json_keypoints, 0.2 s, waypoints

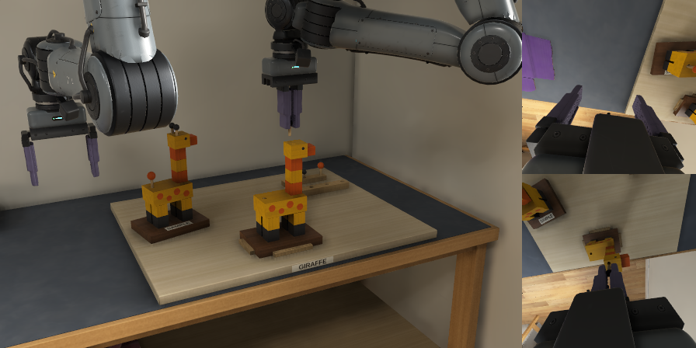R 242 -118 264, -1 1 -100, 0 -100 -1, 10. L 321 300 200, 0 0 -100, 0 -100 0, 94. Base. Camera -707 356 522, 87 -38 -33, -40 -91 -2
{"right": {"points": [242.4, -118.7, 384.3, 241.5, -103.3, 264.4, 241.5, -132.9, 264.2]}, "left": {"points": [320.5, 300.0, 320.4, 320.6, 243.0, 200.4, 320.5, 357.0, 200.4]}, "base": [0.0, 0.0, 0.000]}

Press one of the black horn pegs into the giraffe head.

{"right": {"points": [241.6, -118.1, 373.3, 240.5, -107.9, 253.3, 240.5, -128.4, 253.3]}, "left": {"points": [320.7, 300.3, 320.5, 320.7, 243.3, 200.6, 320.7, 357.3, 200.5]}, "base": [0.0, 0.1, 0.000]}
